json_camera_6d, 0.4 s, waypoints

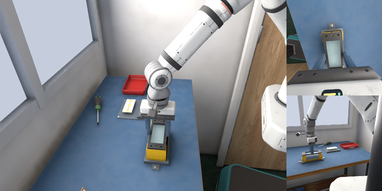R 52 128 720, 4 84 54, -99 -5 15, 57. Camera 1371, -3 -84 -54
{"arm": {"position": [0.052, 0.128, 0.720], "rotation": [-0.150, 0.538, -0.830, -0.988, -0.049, 0.147], "gripper": 0.057}}

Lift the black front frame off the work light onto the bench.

{"arm": {"position": [0.044, 0.114, 0.712], "rotation": [-0.140, 0.544, -0.827, -0.989, -0.042, 0.140], "gripper": 0.054}}
